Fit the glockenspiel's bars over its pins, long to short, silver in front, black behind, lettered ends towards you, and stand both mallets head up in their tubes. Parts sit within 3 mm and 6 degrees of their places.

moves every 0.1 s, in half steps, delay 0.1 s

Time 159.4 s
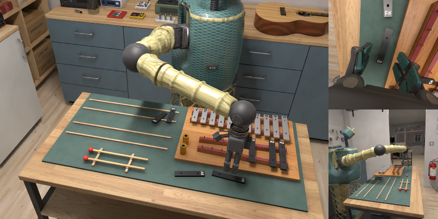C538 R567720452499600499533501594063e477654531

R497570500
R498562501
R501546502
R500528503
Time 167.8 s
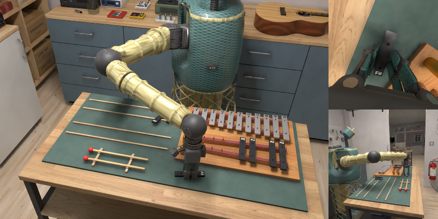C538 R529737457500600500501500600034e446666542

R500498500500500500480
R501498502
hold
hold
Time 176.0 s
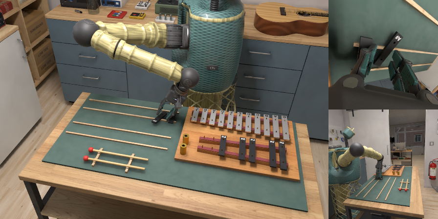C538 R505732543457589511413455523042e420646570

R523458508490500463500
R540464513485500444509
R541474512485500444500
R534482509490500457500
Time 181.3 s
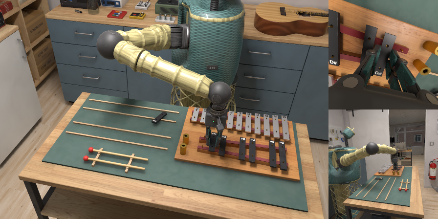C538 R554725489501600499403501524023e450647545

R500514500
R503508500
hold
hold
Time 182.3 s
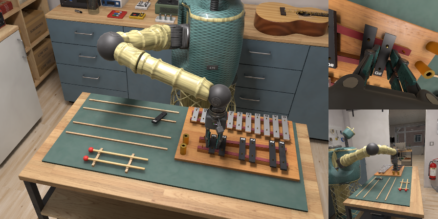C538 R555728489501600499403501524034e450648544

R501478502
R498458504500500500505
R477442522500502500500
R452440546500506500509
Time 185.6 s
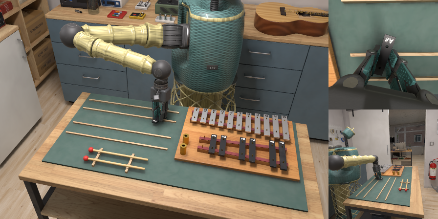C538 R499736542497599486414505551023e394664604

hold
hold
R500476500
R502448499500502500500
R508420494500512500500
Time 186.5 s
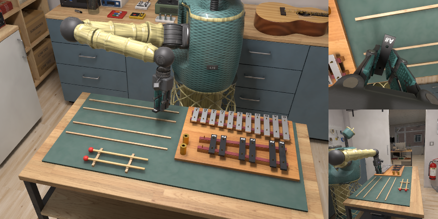C538 R502718539495599487426505567023e398654601

R536486458502576499500e546456441
R536490458500576497500e546460445
R538494457500578497500e543468448
R539496456500578497500e544472449
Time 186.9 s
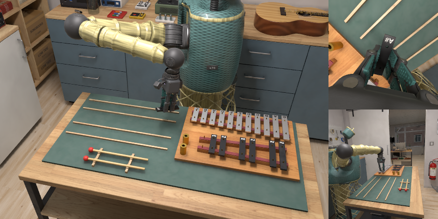C538 R509714530490599494474504596023e408645587

R539498458499576496500
R539498458499576496500
R536496458499576496500
R538496457498576497500
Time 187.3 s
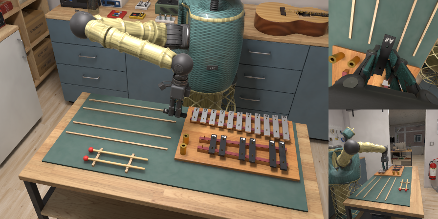C538 R517713521492600500531503595023e418639577

R538496457496576498500e538482467
R537498460496576498500
R536498458498576497500
R536498458496578498500
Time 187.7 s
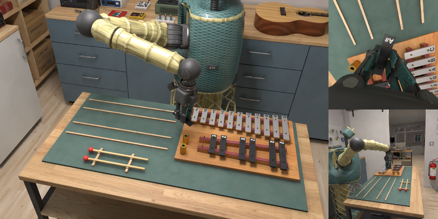C538 R525713511495600503578502562023e427635570

R538496457496576498500
R539496456494576499500
R539500456494572499500e542482473
R542516453494558499500
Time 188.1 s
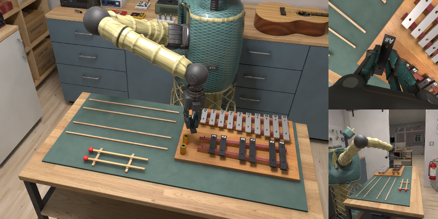C538 R533712501498600503600502509023e436629564

R538532454497542500500
R524540469497522500500
R509538488
R503522500
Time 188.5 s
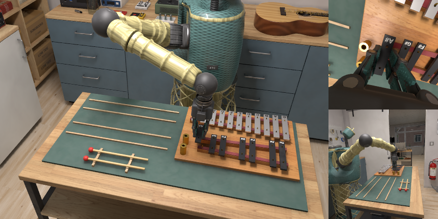C538 R541718492499600501597501476023e445629557

hold
hold
hold
hold
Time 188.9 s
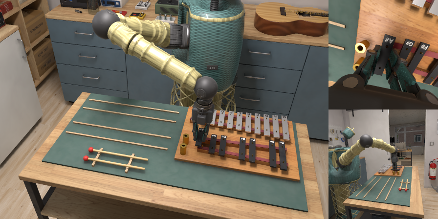C538 R541721492499600500597501476023e446630556

hold
hold
R498500501
hold
hold
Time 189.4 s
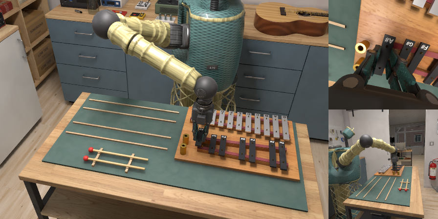C538 R541721492499600500597501476023e446630556

R500498500
hold
R509500498
R526502495498498501500
R530504493
R516506495
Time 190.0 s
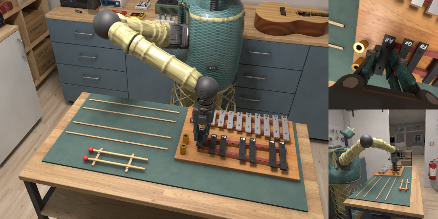C538 R543721492499600500597501477023e448630555

R503510500499500498500
R498514501
R501516502
R503516500
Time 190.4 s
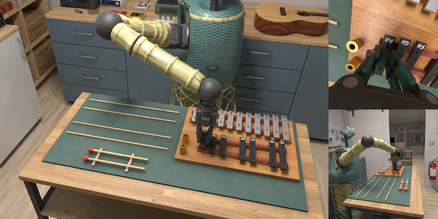C538 R545723491499600499597500477023e449630553

R501516502
R500512500
R500506500
hold
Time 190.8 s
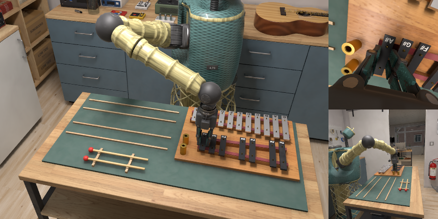C538 R545727491499600499597500477023e449632552

R500500500
hold
hold
R500500500500500500510
R500500500500500500504
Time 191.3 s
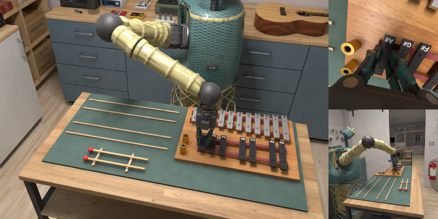C538 R545727491499600499597501477023e449632552

hold
hold
R503486500
R500466500
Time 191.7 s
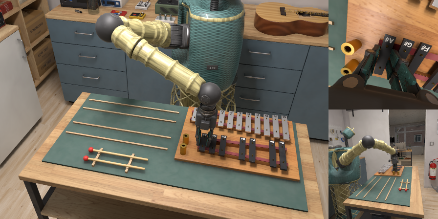C538 R545727491499600500597501477027e449632552

R480448497498504501504
R446438491500512500500
R410446483500528500505e443494548
R385468476500546500500
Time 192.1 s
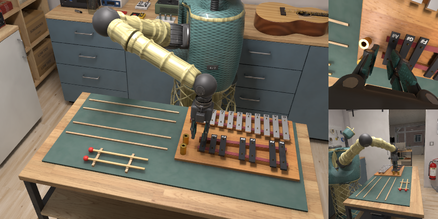C538 R537716490499600499596500471035e445628557

R375486474501558502504
R375492474501562502500
R374492475501564502505
R372492476500564500500
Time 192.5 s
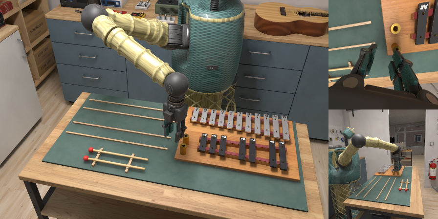C538 R510712484499600500574501433044e432628568

R369492476500564500505e451514544
R372492476501564502500e457514540
R374492475501564502505e464512535
R374492475500564503500e470510533
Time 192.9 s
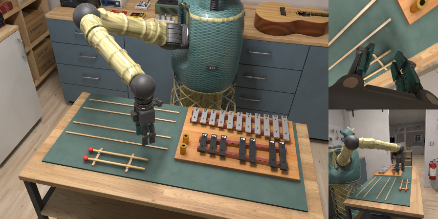C538 R482711479501600501535501406055e421631578

R374492475500564503504e474510529
R374492475500562503500
R384492475498552501500
R399492478498536501503
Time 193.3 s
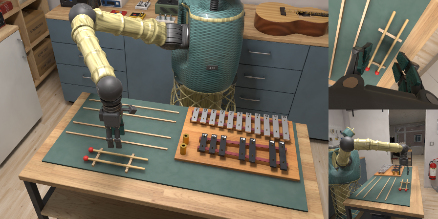C538 R454709474501600501489501401061e415634585

R421494484500520503500
R446496488500508503500
R470496493
hold
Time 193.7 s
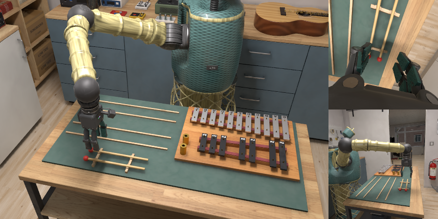C538 R438708470501600501475501403064e413636587

hold
hold
R503500498
R506502498500500500491
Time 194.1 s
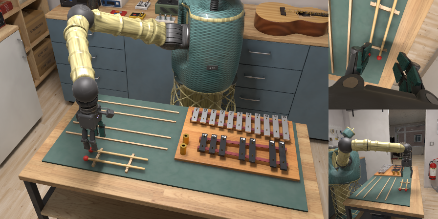C538 R438708470501600500475501403064e413636587

R522518496499500496500
R540538493497500490476
R560566490494498479500
R570584487494498472486
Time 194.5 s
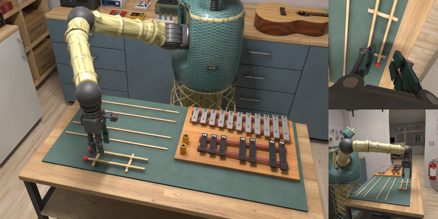C538 R444714469506600499476501403037e413637585

R559586488495498476500
R542578493496498485500
R526560498
R514540499
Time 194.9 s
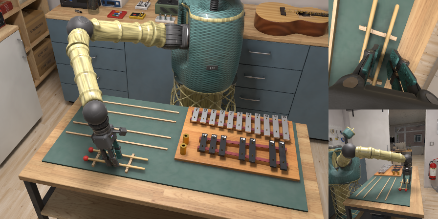C538 R455732467520598497477501403030e411646581

R507520500
R503508500499500498470
hold
hold
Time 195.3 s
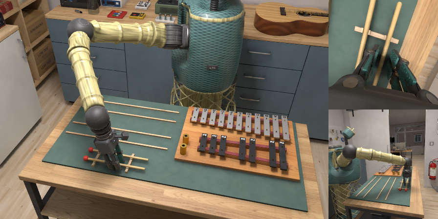C538 R456736467521598496477501403022e412648580

R502498499
hold
hold
R502474499
R502446499500500503500
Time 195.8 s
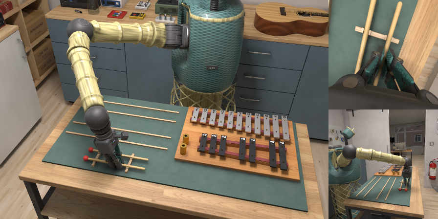C538 R456736467522598496477501403009e411649580

R503412500502494509500e511466504
R507388502504486519500e525448496
R516386508505474534500
R530398513504466549500
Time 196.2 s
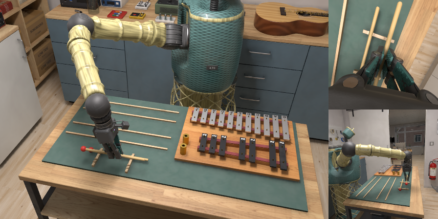C538 R456719467515599498482501402009e414641581

R549416518502462556500
R566430525500460557500
R579448528496460558500
R586460531492460556500
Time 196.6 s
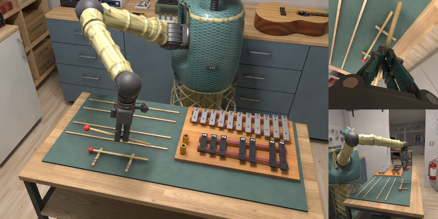C538 R466701471478598498509500400009e427623578

R591474532486460555500
R591484532482460553500e582434489
R596490531478458551500e585442486
R594494529476460548500
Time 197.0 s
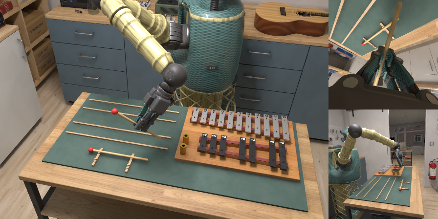C538 R485695477444579477538500408009e445606576

R596496531472460546500
R596496531470462543500
R600496533466462541500
R602496529465464536500
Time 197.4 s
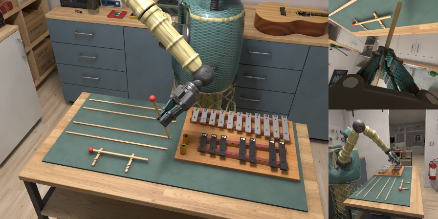C538 R506694484433548444564500423009e466594572

R600498510475474524500
R592500489488486511500
R568500477495496504500
R544500475
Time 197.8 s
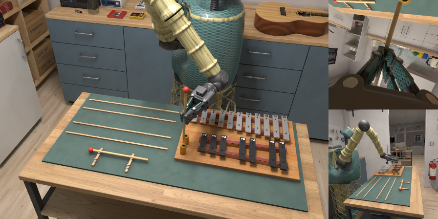C538 R527693486439524425578501437009e489592566

R519500486
R505500496500498500500
R500498500
hold
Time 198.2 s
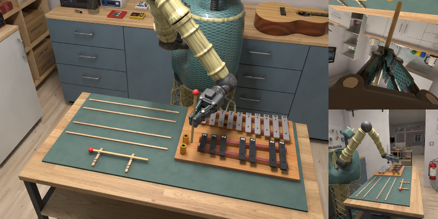C538 R533693483439523424578500437009e494593563

hold
hold
R480502503
R461506504498500501500
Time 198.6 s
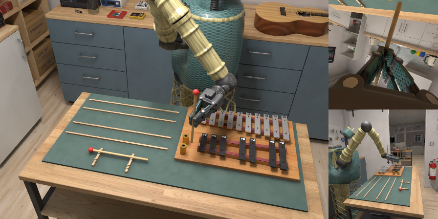C538 R533693483439523424578500438009e494593563

R460510503
R473514500
R487516502
R496514501
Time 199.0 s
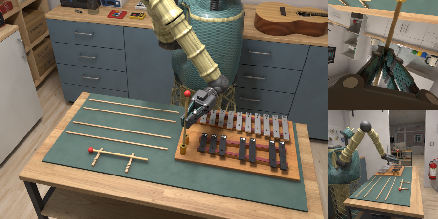C538 R525696483439522424578500438009e489594564

R500514500
R501516502
R501510502
hold
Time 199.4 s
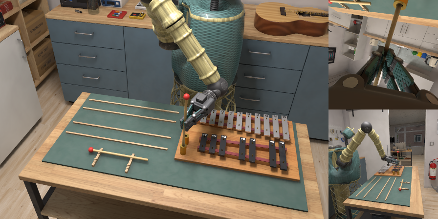C538 R525699484439522424578500438009e489595562

hold
R503500500
hold
R503500500
